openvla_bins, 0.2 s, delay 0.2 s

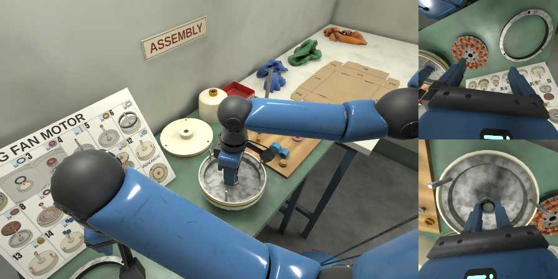R 62 101 678, 3 71 71, -33 68 -66, 30. L -134 182 451, 0 60 80, -96 22 -17, 94. Base. Camera 618, -3 -71 -71

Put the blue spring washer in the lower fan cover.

128 128 128 128 128 128 113 128 128 128 128 128 128 255 128 128 128
